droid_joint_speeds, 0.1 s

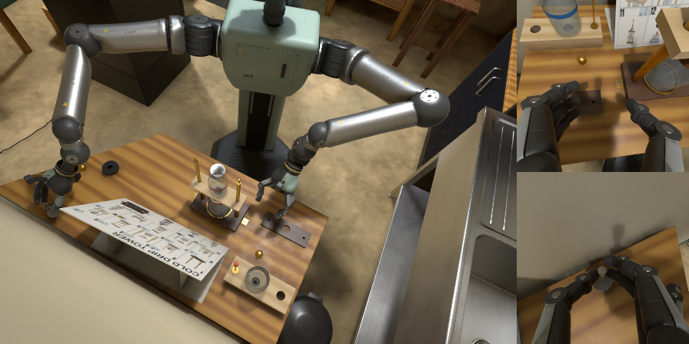R joints 106 72 -121 88 -49 -34 -128, 630 -639 73, 51 -51 -70, -69 -72 2, 9, tips 0 -15 145, 23 10 145, 0 12 147, -23 99 132. L joints 116 40 -124 132 -42 -30 -128, 526 87 100, 57 -31 -76, -49 -87 -1, 69, tips 0 44 145, 23 -42 147, 0 -42 147, -23 -42 147. Torso joints 604. Base. Camera 900 13 1039, -46 2 -89, -13 99 9

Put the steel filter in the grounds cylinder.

[0.25, 0.13, 0.18, 0.31, -0.44, -0.06, 0.05, 1.00, 0.000, 0.000, 0.000, 0.000, 0.000, 0.000, 0.000, 0.000, 0.000, 0.000, -0.027, 0.023, 0.00, 0.00, 0.00, 0.00, 0.00, 0.00, 0.00, 0.45, 0.000, 0.000, 0.000, 0.000, 0.000, 0.000, 0.000, 0.000, 0.000, 0.000, 0.000, 0.000, 0.000, 0.000, 0.000, 0.00]
